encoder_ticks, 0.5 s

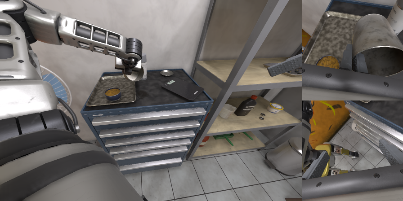R joints 94 34 -56 94 -50 89 -23, 370 -28 282, -27 70 -66, 96 21 -18, 110. L joints -20 119 14 117 -117 86 92, 416 497 130, 27 71 -65, 80 -54 -25, 6. Torso joints 429. Camera 105 55 353, 59 50 -63, 64 -77 0
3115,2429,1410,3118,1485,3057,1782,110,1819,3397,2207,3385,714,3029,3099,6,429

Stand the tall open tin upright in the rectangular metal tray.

3115,2430,1410,3118,1484,3057,1782,110,1928,3309,2205,3210,939,3057,2858,0,429
